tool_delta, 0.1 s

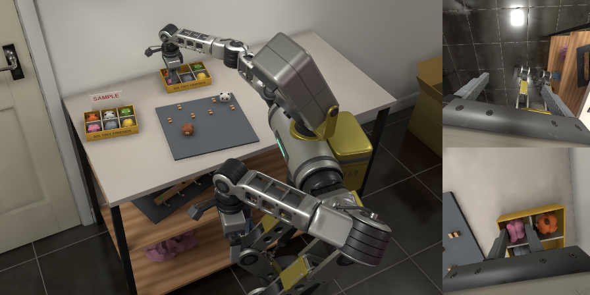R -185 1184 1630, 0 100 0, -33 0 94, 37. L 28 961 696, 0 100 0, -21 0 98, 110. Base. Camera 2028, 1 69 72, 100 -1 0

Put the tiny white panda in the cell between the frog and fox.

R500500478 B500500500
